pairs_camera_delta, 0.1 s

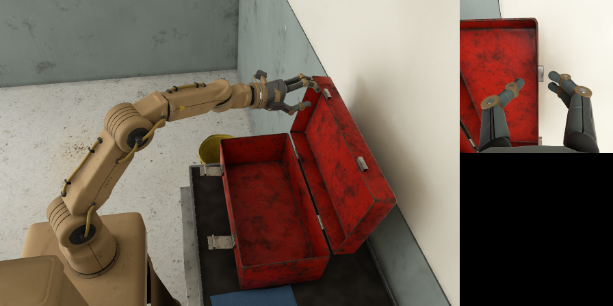R 191 -137 882, 94 -5 33, 20 -70 -68, 35, tips 0 -25 122, 10 24 123, -10 24 123. Camera 886, 0 -68 -74

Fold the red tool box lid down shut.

position x=+12 y=+0 z=+2 grip=+1 thumb thumb_x=+0 thumb_y=-1 thumb_z=+0 index index_x=+0 index_y=+0 index_z=+0 middle middle_x=+0 middle_y=+0 middle_z=+0
